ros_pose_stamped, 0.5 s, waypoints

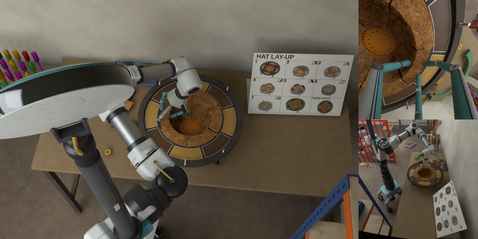R 383 -458 118, 29 26 -92, 69 61 39, 45, tips 0 -31 199, 23 15 199, -23 15 199. Base. Camera -358 68 1748, 37 -30 -88, -67 -75 -2
pose: {position: {x: 0.3833, y: -0.4584, z: 0.1177}, orientation: {x: 0.402, y: 0.894, z: 0.179, w: 0.081}}
gripper: {position: 0.0445}
thumb: {thumb_x: 0.0000, thumb_y: -0.0315, thumb_z: 0.1991}
index: {index_x: 0.0232, index_y: 0.0147, index_z: 0.1986}
middle: {middle_x: -0.0227, middle_y: 0.0148, middle_z: 0.1989}
base: {forward: 0.0000, left: 0.0000, turn_left: 0.000}

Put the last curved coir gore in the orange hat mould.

pose: {position: {x: 0.3849, y: -0.4573, z: 0.1159}, orientation: {x: 0.402, y: 0.894, z: 0.179, w: 0.080}}
gripper: {position: 0.0651}
thumb: {thumb_x: 0.0000, thumb_y: -0.0418, thumb_z: 0.1991}
index: {index_x: 0.0348, index_y: 0.0207, index_z: 0.1990}
middle: {middle_x: -0.0355, middle_y: 0.0214, middle_z: 0.1990}
base: {forward: -0.0001, left: 0.0000, turn_left: 0.000}
